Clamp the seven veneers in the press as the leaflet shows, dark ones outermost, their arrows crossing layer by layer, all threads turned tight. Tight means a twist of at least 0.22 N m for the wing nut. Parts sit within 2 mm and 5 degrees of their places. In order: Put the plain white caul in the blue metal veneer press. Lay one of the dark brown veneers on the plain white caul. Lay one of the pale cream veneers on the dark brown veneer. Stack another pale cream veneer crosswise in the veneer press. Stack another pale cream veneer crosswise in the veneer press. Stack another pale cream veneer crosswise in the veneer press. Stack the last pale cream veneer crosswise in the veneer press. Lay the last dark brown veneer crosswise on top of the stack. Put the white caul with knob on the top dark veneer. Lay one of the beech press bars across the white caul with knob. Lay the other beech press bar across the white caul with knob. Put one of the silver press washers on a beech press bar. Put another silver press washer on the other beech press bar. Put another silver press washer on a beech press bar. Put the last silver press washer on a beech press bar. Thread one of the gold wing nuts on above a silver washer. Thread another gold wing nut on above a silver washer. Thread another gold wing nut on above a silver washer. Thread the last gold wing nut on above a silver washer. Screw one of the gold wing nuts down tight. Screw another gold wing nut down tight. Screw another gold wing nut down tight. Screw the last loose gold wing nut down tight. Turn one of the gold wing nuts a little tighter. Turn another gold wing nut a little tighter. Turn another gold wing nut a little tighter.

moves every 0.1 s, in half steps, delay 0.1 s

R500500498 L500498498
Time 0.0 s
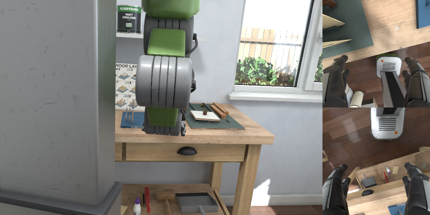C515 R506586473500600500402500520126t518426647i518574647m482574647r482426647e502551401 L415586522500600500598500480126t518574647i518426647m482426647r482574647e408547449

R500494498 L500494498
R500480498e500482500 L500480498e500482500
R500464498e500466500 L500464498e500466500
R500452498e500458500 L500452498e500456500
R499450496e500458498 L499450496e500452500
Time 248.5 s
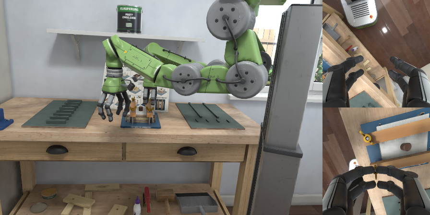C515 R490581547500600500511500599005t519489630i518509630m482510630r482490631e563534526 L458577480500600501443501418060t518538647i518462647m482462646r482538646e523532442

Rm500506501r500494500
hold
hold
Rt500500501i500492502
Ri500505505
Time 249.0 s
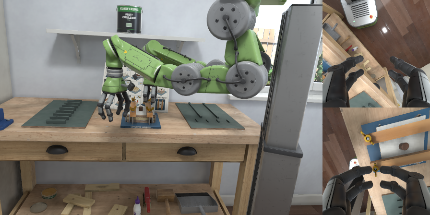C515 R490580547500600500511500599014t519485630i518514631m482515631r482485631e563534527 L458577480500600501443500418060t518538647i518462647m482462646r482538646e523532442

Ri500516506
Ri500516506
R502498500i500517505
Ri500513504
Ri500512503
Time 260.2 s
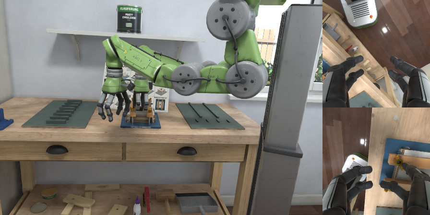C515 R480586533500600500477500597065t519485631i518566647m482516631r482484631e555536525 L458577480500600501443501418060t518538647i518462647m482462646r482538646e523532442

R512500465
R492498469
R475498476i500497501
R464498490
R460498503
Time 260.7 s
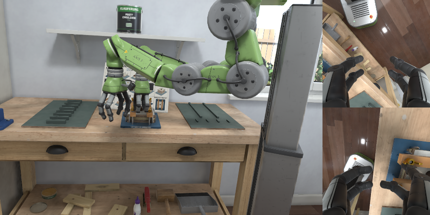C515 R479586527500600500478500598065t519485631i518566647m482516631r482484631e556535523 L458576480500600500443500418060t518538647i518462647m482462646r482538646e523532442

R465498519
R475500529
R492500532i500502499
R512500530
R529500523
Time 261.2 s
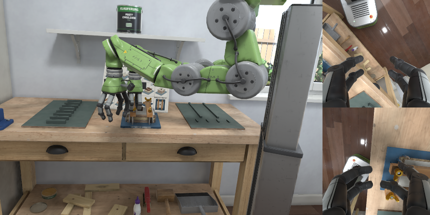C515 R473587533500600500477500597058t519485631i518559649m482516631r482484631e549534525 L458577479500600501443501417060t518538647i518462647m482462646r482538646e523532442

R539498511
R542498496
R542500482
R532500472
R516500467
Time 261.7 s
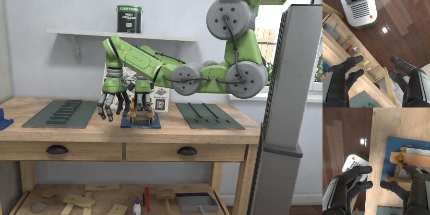C515 R482587532500600500477500597066t519485631i518567647m482516631r482484631e557535524 L458577480500600501443501418060t518538647i518462647m482462646r482538646e523532442

R494500467
R479500473
R467500488i500497501
R462500501
R462498515
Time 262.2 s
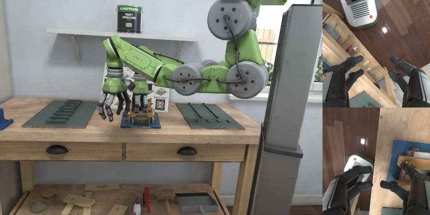C515 R477587527501600500478500598061t519485631i518562648m482516631r482484631e553534523 L458577480500600501443500418060t518538647i518462647m482462646r482538646e523532442

R470498528
R490498532
R508500531
R525498524i500503500
R537498514
